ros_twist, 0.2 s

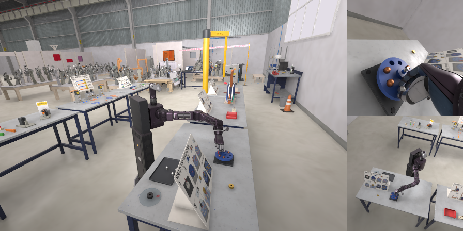R 230 -701 59, 0 0 -100, -62 -78 -1, 10, tips 12 27 105, 21 49 106, 5 50 105, -9 36 47, -18 35 43. Base. Camera -630 -1393 743, 51 78 -35, 83 -56 -4

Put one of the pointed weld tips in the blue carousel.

twist: {linear: {x: 0.001, y: -0.001, z: 0.017}, angular: {x: 0.00, y: 0.00, z: 0.00}}
gripper: {position: 0.016}
thumb: {thumb_x: 0.004, thumb_y: -0.025, thumb_z: 0.002}
index: {index_x: 0.001, index_y: 0.027, index_z: 0.002}
middle: {middle_x: 0.000, middle_y: 0.026, middle_z: 0.001}
ring: {ring_x: 0.000, ring_y: 0.000, ring_z: 0.000}
little: {little_x: 0.000, little_y: 0.000, little_z: 0.000}
cmd_vel: {linear: {x: 0.000, y: 0.000}, angular: {z: 0.00}}
